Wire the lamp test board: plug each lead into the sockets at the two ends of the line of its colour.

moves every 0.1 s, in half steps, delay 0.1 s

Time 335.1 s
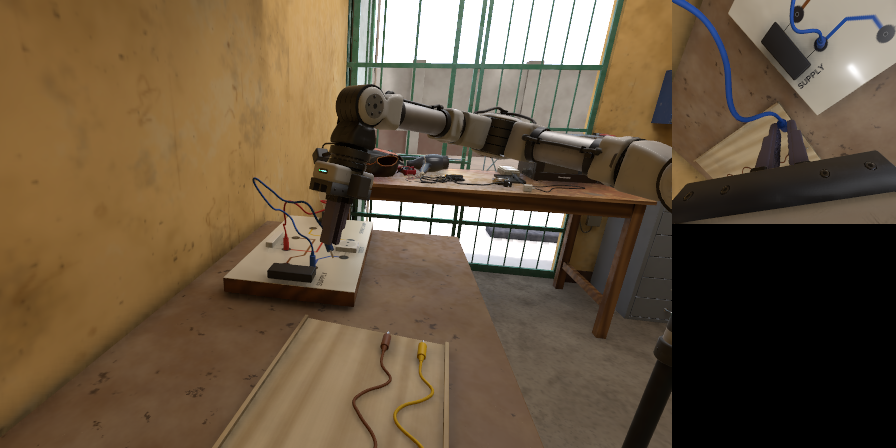C518 R498558397479596484561526575011e588514451

R517490581525480524500e569494531
R517494581522482524500e574502530
R517498581522482524500e577506528
R520498582525480524500e580512525
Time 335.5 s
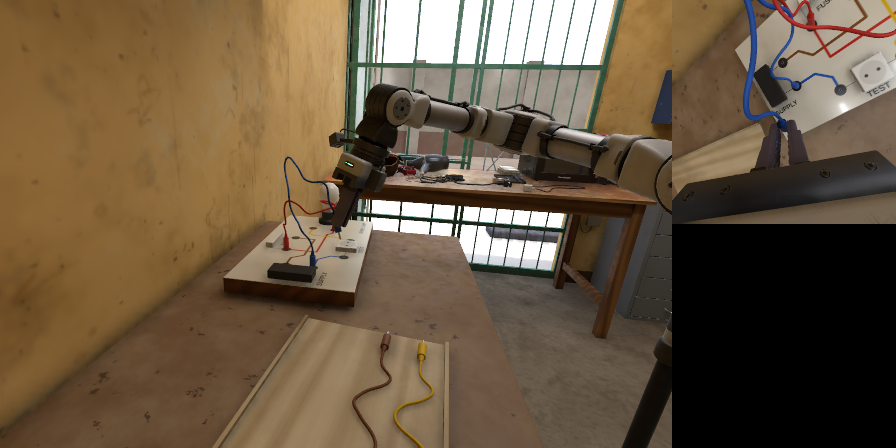C518 R502556414464593496545521587011e603512458

R519500580525480524500e579516521
R515508573522482524500e575520516
R512524562520482522500
R507542541518486519500
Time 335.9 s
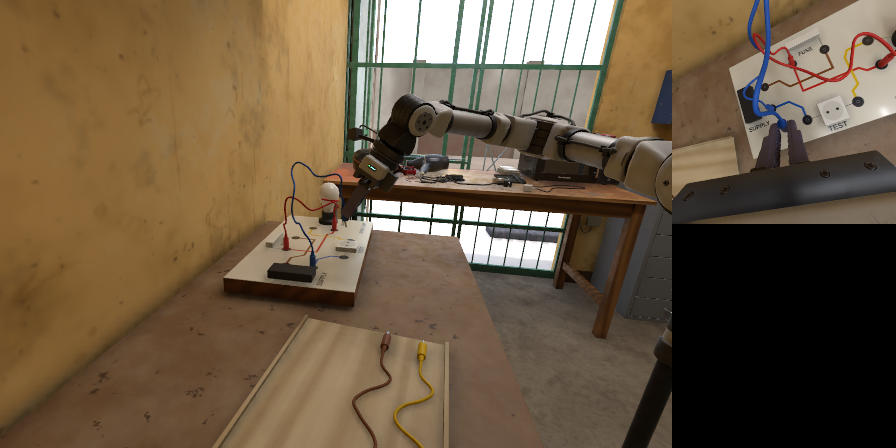C518 R506556431448585505528512595011e620515463

R502556522515488516500
R498562507512490511500
R500560503508492509500e514540499
R500546500506494508500e512530498
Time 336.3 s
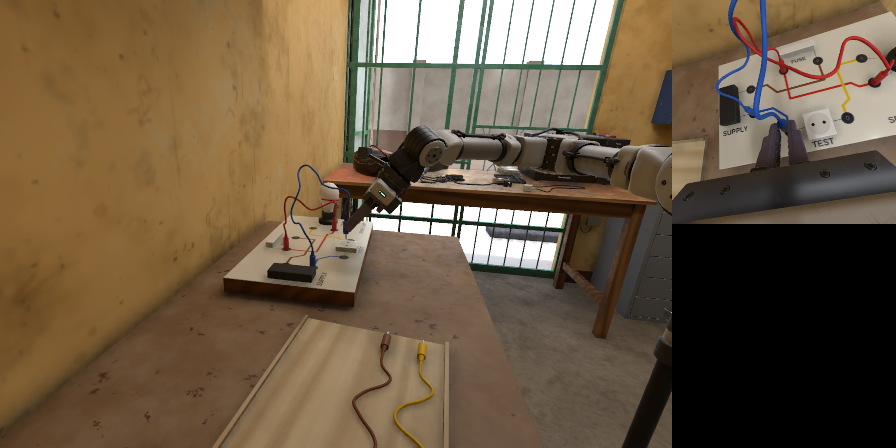C518 R507567437437577509518503598011e629525464

R500530500505496506500e506522498
R500516500e502510499
hold
R500500500
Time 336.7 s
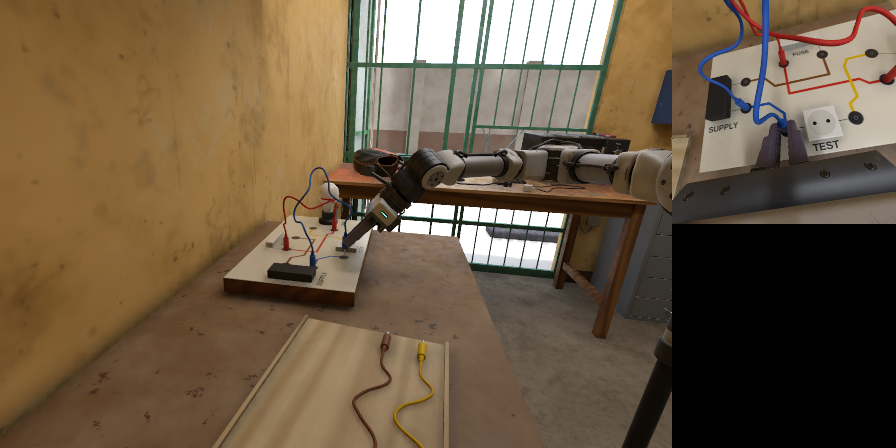C518 R507574437434574510514500599011e631530464

hold
hold
hold
hold
R498504501502500499500
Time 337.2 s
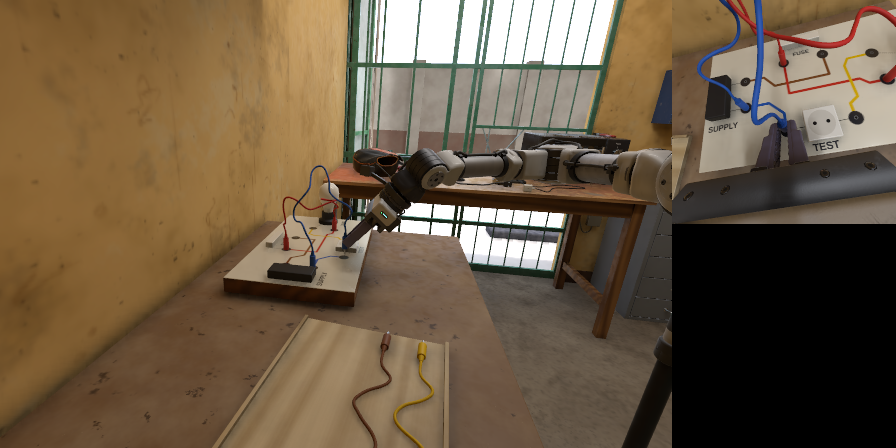C518 R507574437434574510515500599011e631530464

R498510501503500497500
R498514501
R500516500
R500522500
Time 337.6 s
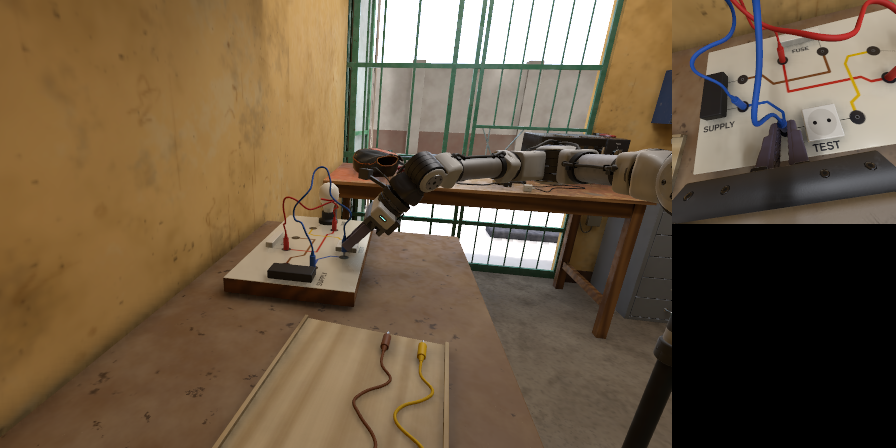C518 R507576437435575510515499599011e630530464

R500528500
R500536500
R501540502500502497500
R501540502
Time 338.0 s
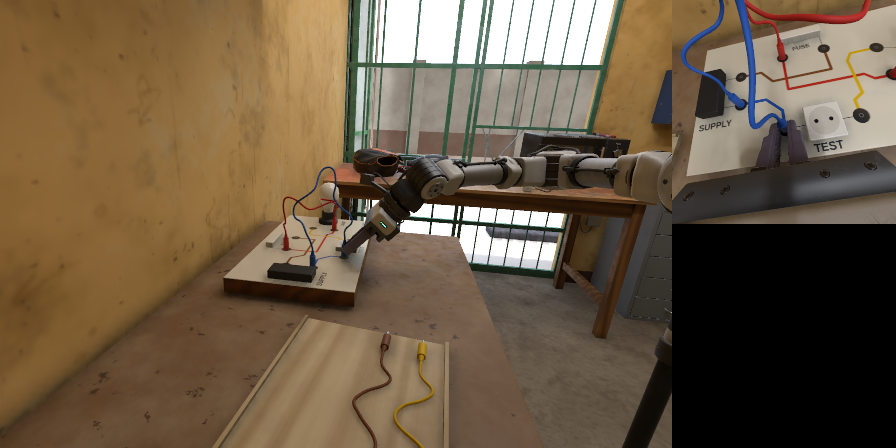C518 R507579437433573511514498599011e630534463

R501530502
R501524502
R501518502
R501512502e491486502
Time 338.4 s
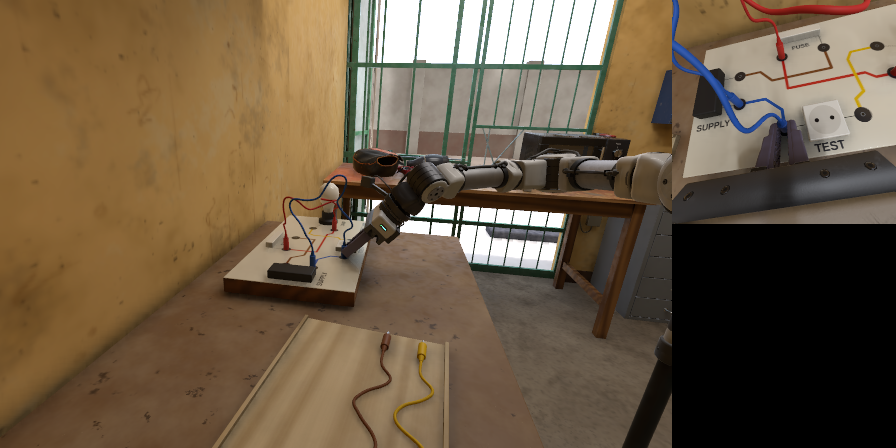C518 R507580437432572511515498599011e631535463

R501508502499500493500
R501506502
hold
hold
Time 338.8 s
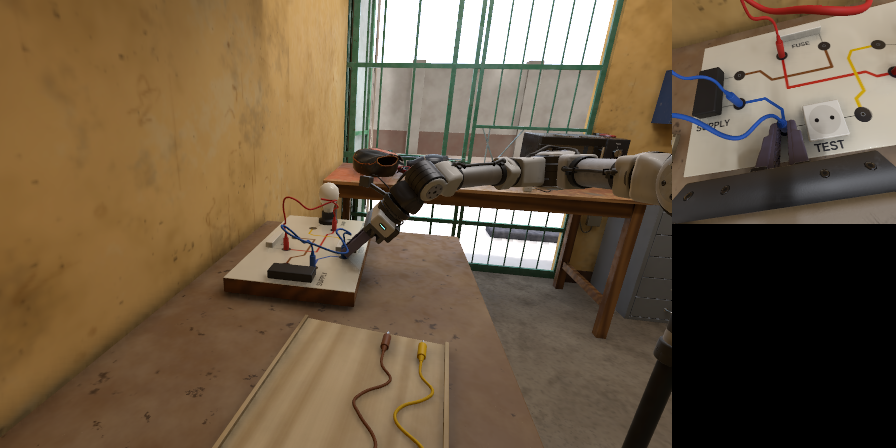C518 R507580437434574511515499599011e630533463

hold
hold
hold
hold
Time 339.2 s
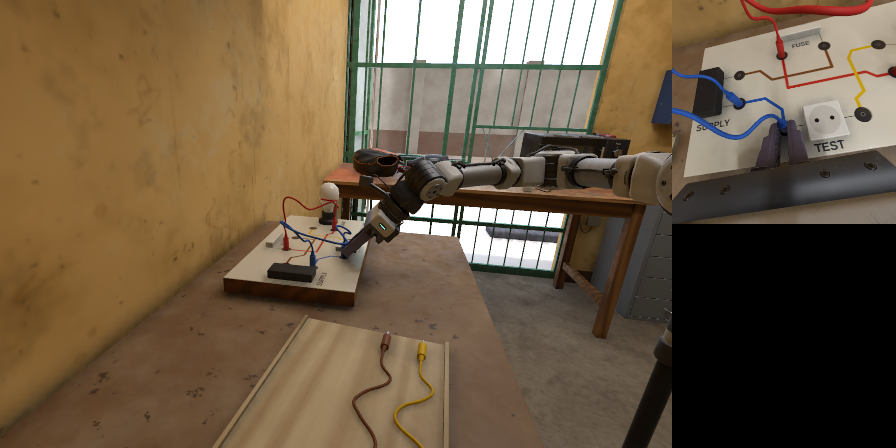C518 R507580437434574511515499599011e630533463

hold
hold
hold
hold
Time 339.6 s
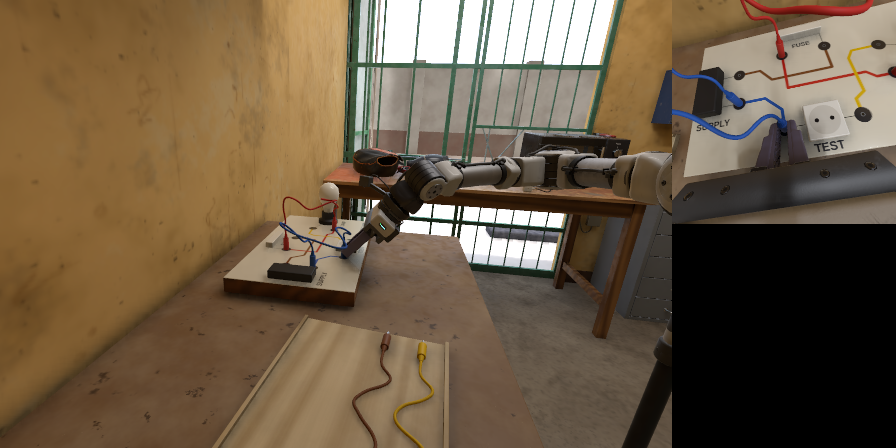C518 R507580437434574511515498599011e630533463

R501502502
R501496502
hold
hold
R501496502500500500511
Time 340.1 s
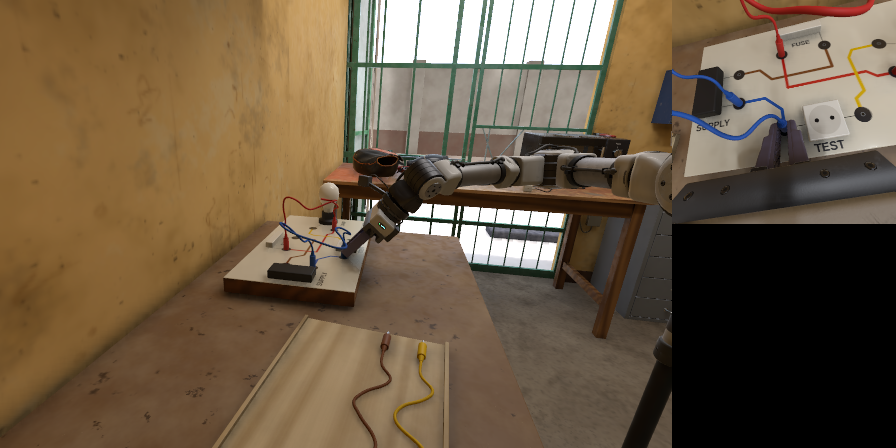C518 R507580437435575511515499599011e630533463

hold
hold
hold
hold
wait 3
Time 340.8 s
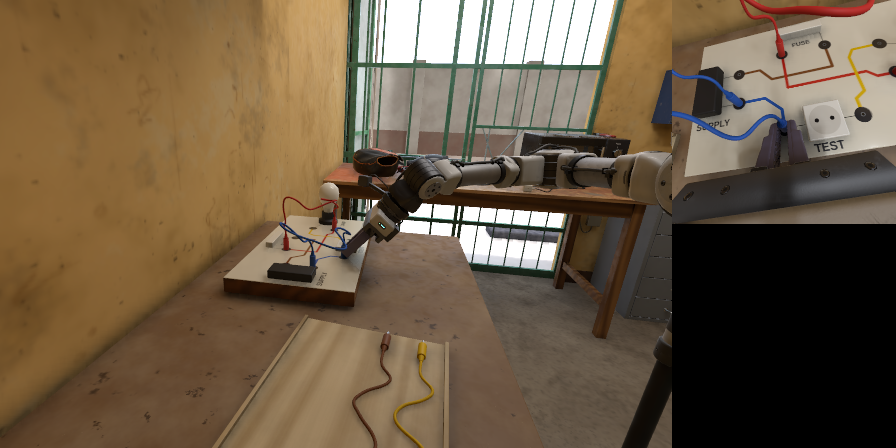C518 R507580437435575510514499599011e630533463

hold
hold
R503500497
R513486497
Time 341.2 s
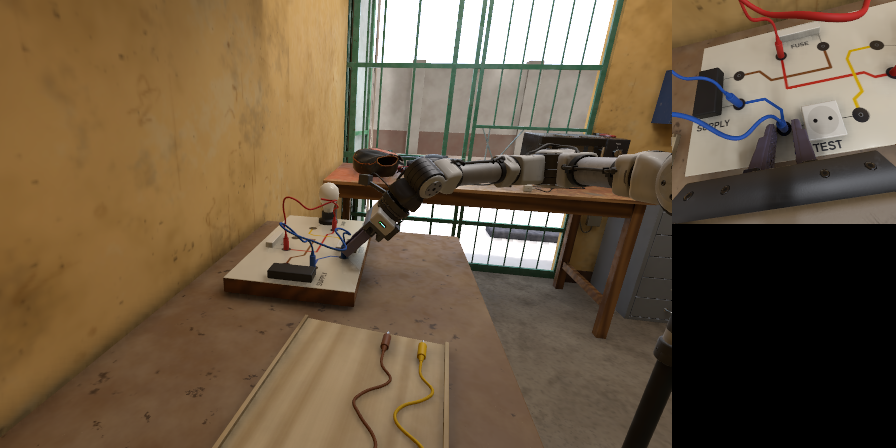C518 R507579437435575511515499599022e630532463

R525470495502500499500
R532456489503498495500
R535446482505494491500
R528442477510486484500
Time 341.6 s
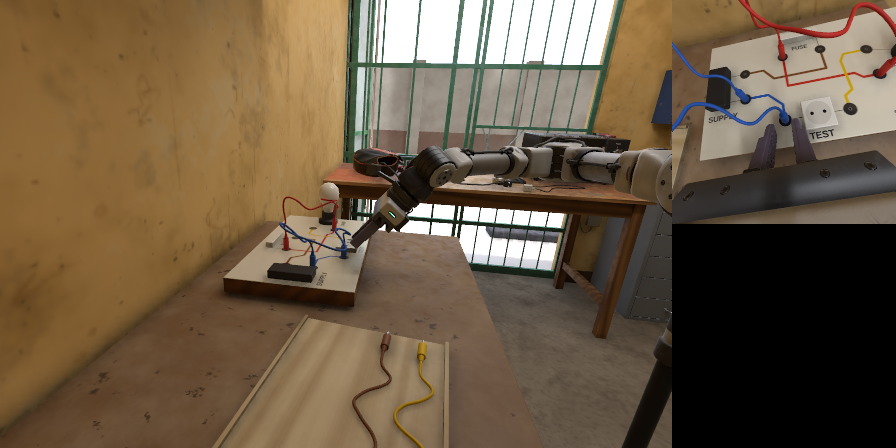C518 R512572435436576511513497599022e633529464

R516446472515482477500e469414497
R507458464515480475500e452416492
R503470459517480473500e443426487
R503480453516480472500
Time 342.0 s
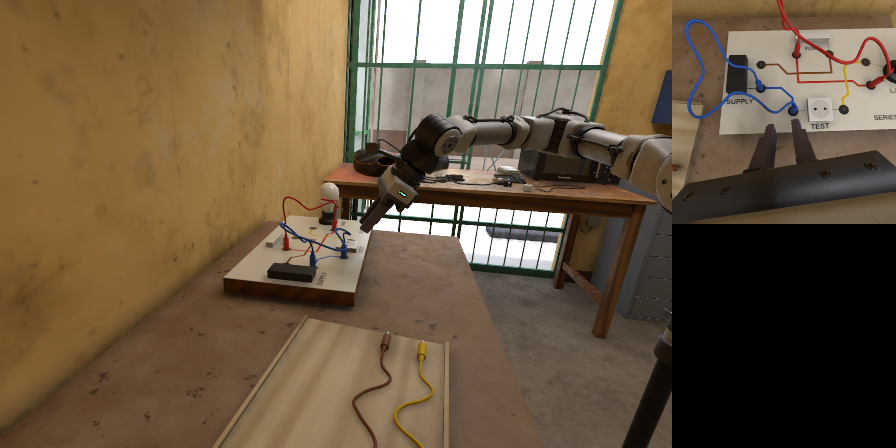C518 R516562429448584512499485599022e628513463

R504488448516480472500
R504494445517480473500
R504500442517480473500
R503502441517480473500
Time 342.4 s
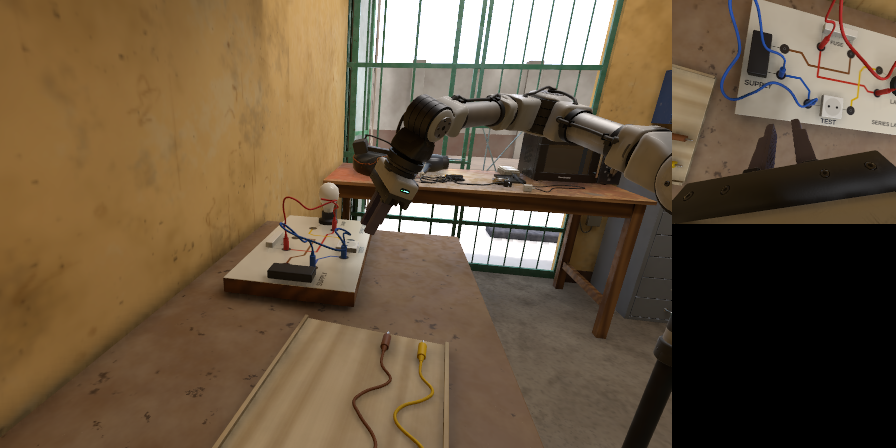C518 R516559418464592516480475595022e614502459

R503502441517480473500e427462464
R503500441517480473500
R503500441517480473500
R503500441516478472500e422508461
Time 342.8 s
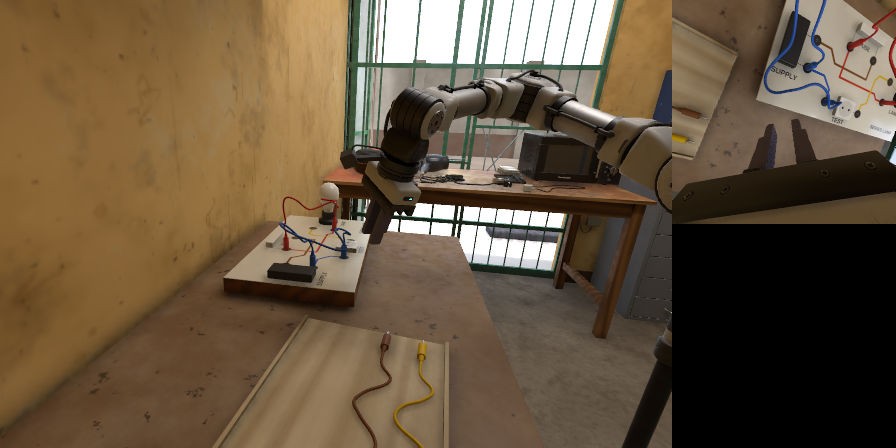C518 R517559405479595524461470587022e598494452

R504500442516480472500e422520461
R504502442517480473500e425508453
R503504443517480473500e430492443
R503506443517480473500e435482437
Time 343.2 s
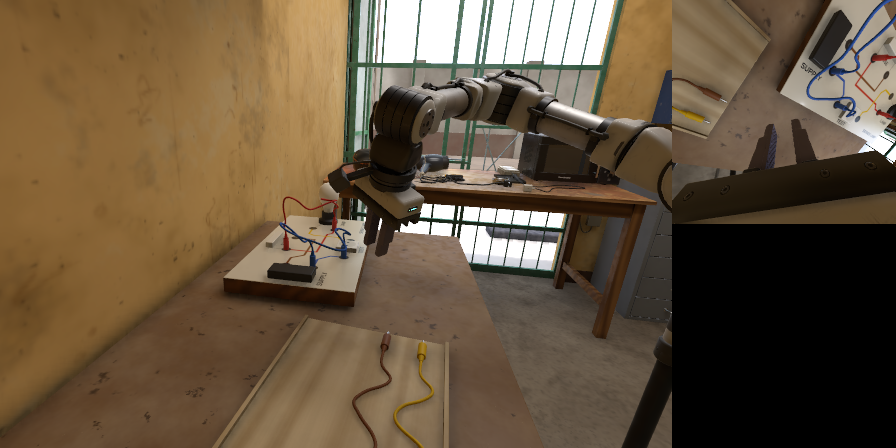C518 R518560393495594533442470575022e582495443

R504510445517480473500e439480431
R503512446515480475500e442490431
R502516449515480475500
R502520452517480473500
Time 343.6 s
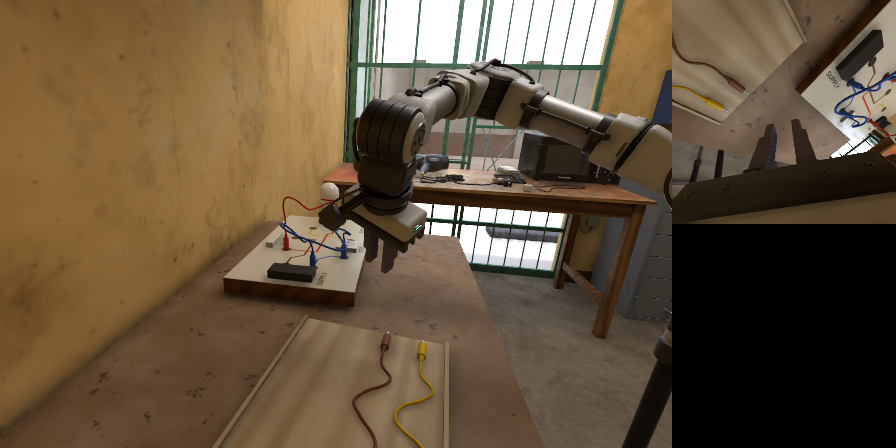C518 R518562381507589545426475562022e568492428

R502522452517478473500
R502526452517478473500e452510423
R502528452517480473500e459496415
R501530453517480473500e464496411
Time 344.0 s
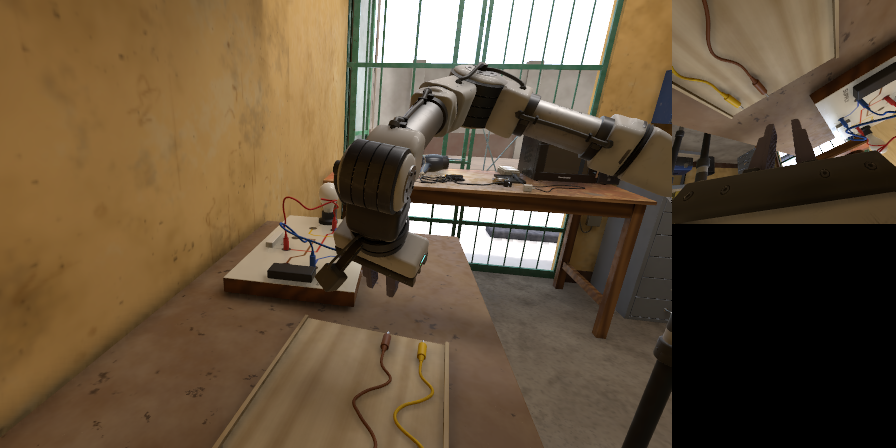C518 R519567371516580557413485547022e557496413

R500530456515480475500e469502414
R501528463514484479500e476506426
R502522470510488484500e482512443
R501516479507490489500e487514462
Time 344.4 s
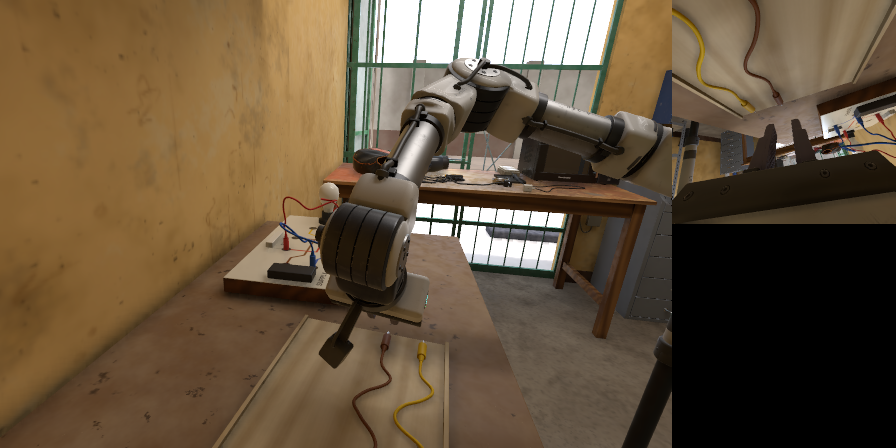C518 R519573362522570568406496534022e549496395

R500512487504494492500
R501504494502496496500
R500502500
R500500500
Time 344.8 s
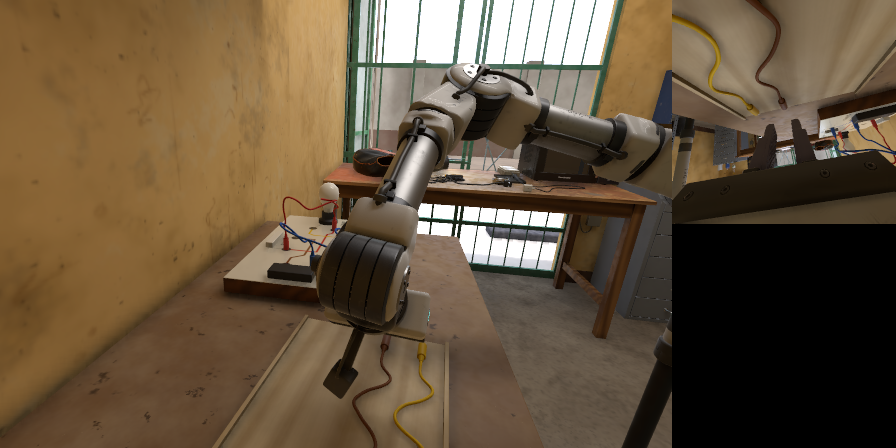C518 R519575360522567571404500530022e547498389

hold
hold
R503512513500500500497
R506524526
R510534538502498499500
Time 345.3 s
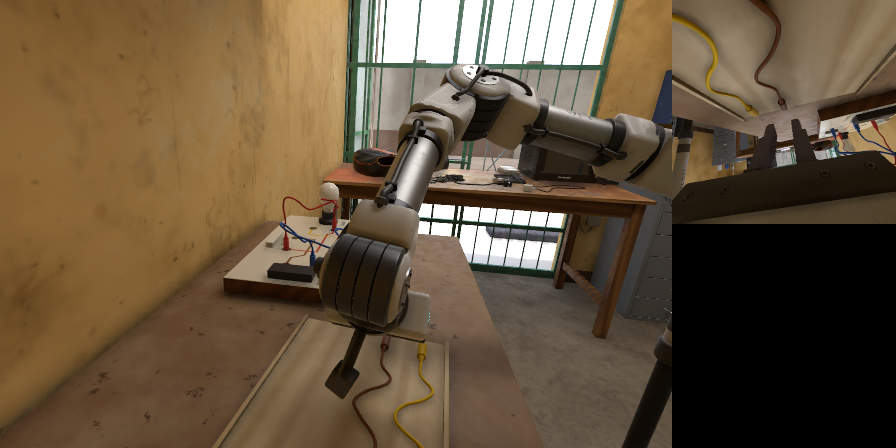C518 R519577361522567571404500529022e548499390

R510536541
R507534531e501508514
R503528516
R502524506
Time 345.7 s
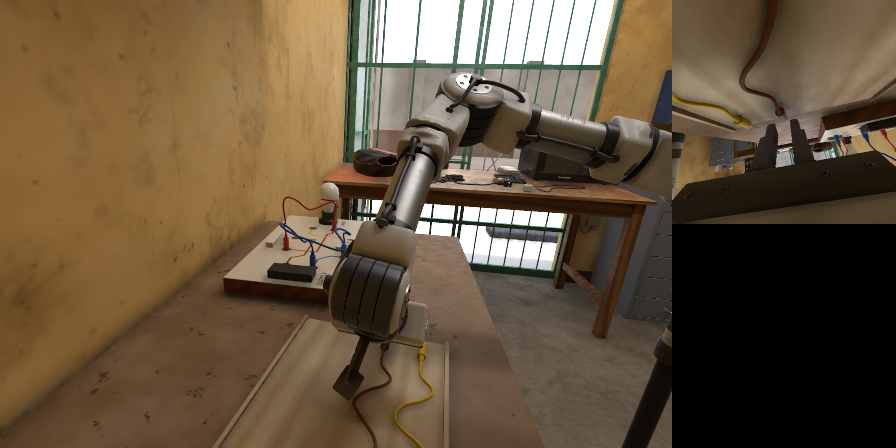C518 R521584369522566572404500528019e548501395

R501522502
R500514500
hold
hold
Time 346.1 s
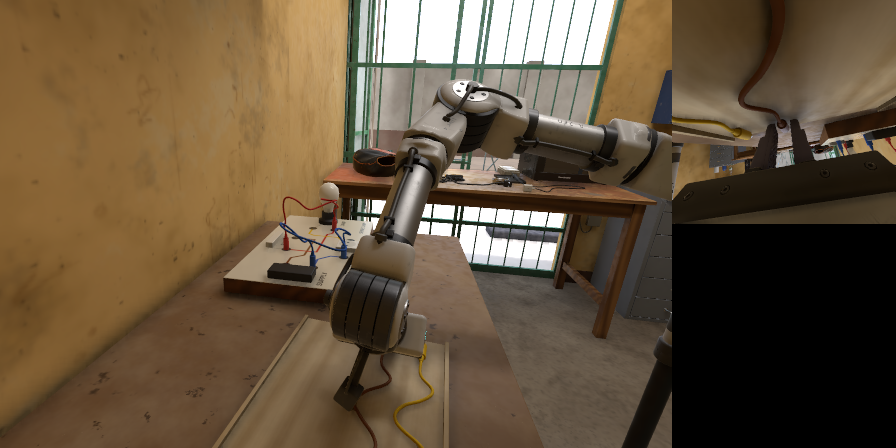C518 R521588369522566572404500529019e547504395

R500500500500500500481
hold
hold
hold
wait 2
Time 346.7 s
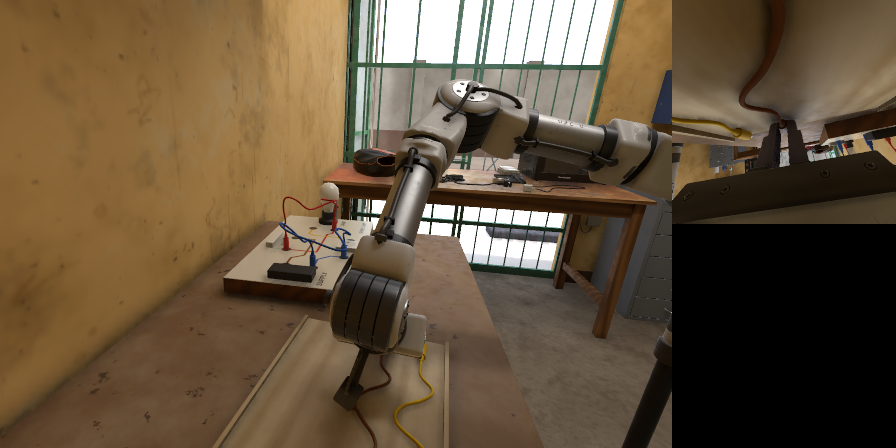C518 R521588369522566572404500529011e547504395

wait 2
R500480500497502503500
R498460501492504506500
R494442508484508513500
R487436516478510518500e536442553
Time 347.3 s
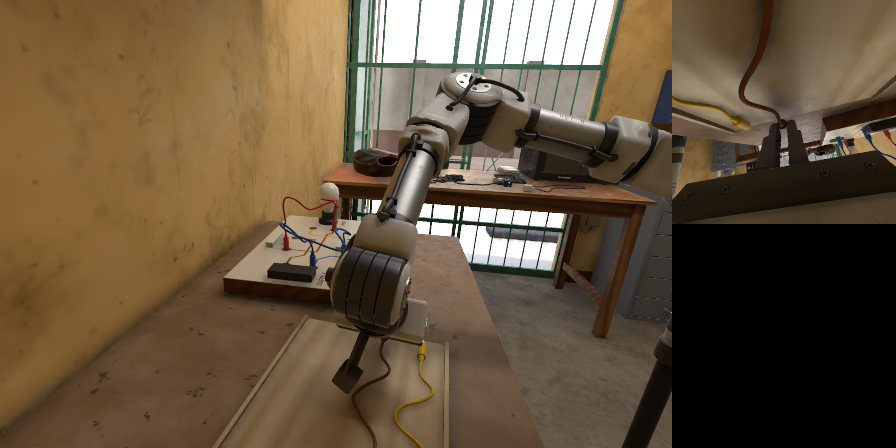C518 R521582369521570568405498530011e549501398

R477442529474512521500e543442563
R469456538474514521500
R463466546472514520500e545482577
R461472550474512521500e545506584
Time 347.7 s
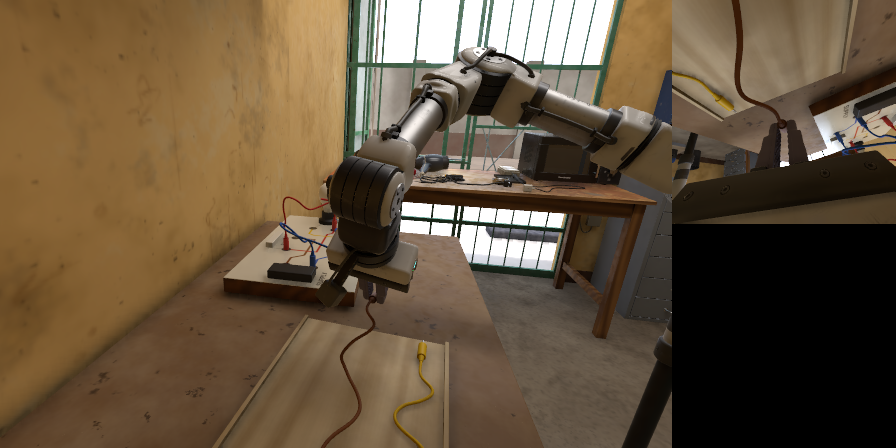C518 R516571376514584552409490540011e557490410

R462474552472512523500e547510580
R461474550472514523500e548510572
R460472548472514523500e545528571
R460474548474512521500e544534567
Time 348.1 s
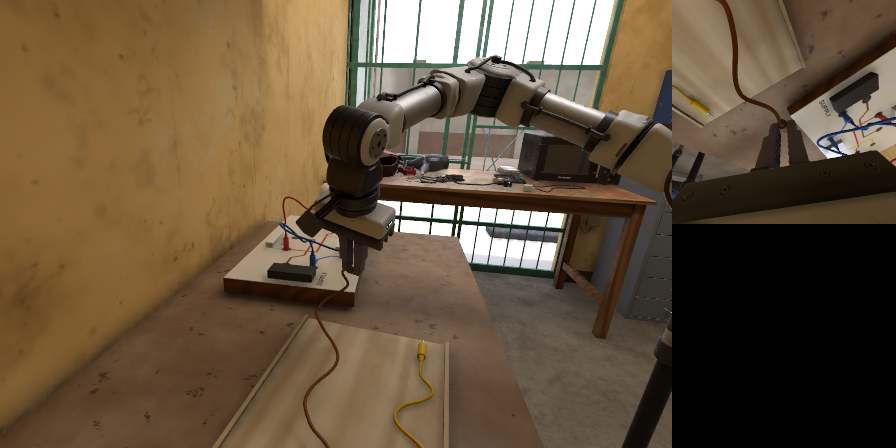C518 R507565386504594533416485552011e568491427

R458474553474512521500
R459474551472514523500
R459478551472514523500
R458482553474512521500
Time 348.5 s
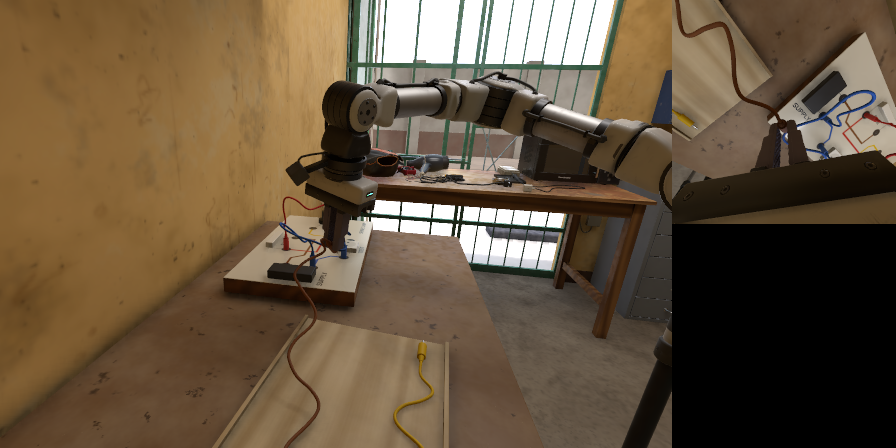C518 R499559397490599513424484563011e577497440

R456486554474512521500e542528538
R456488554472514523500e538530534
R456490554472514523500e532538530
R455494555472512523500e531546529
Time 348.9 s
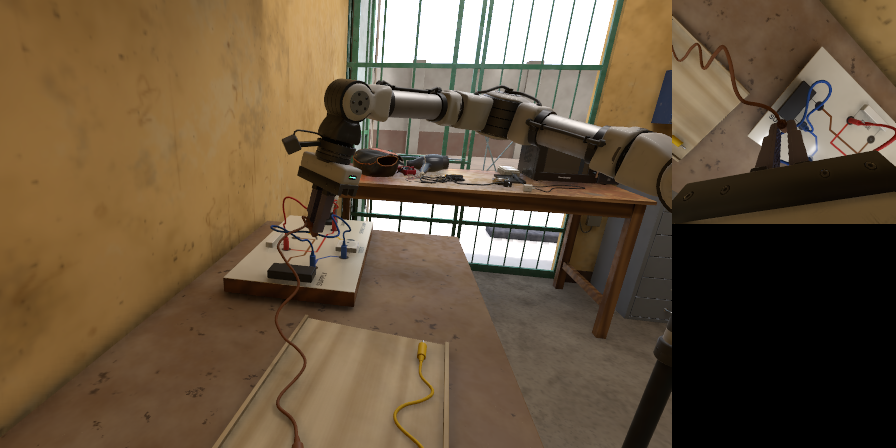C518 R489556409474597495433486573011e586503448

R456498557472512523500e529550526
R457500555474514521500e528550521
R461512550474514521500e525554518
R466526538475512520500
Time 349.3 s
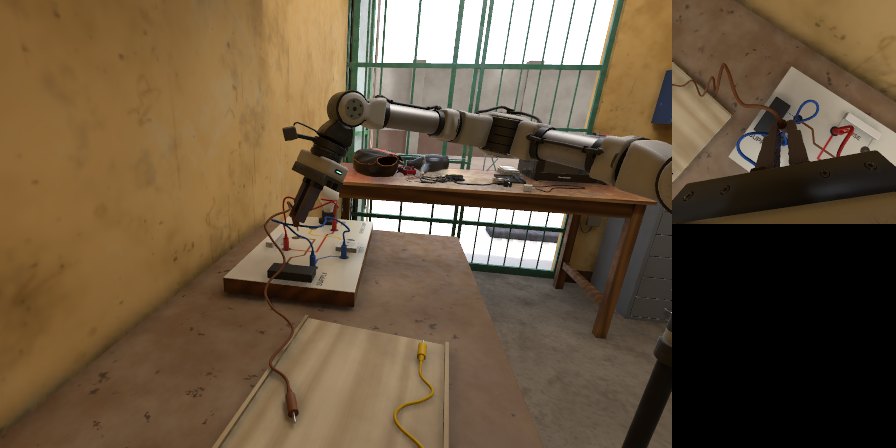C518 R480556421458588480442491581011e591513453

R479544525478510518500
R488556510483508514500
R494560502486506511500
R497556500489506509500e518550503
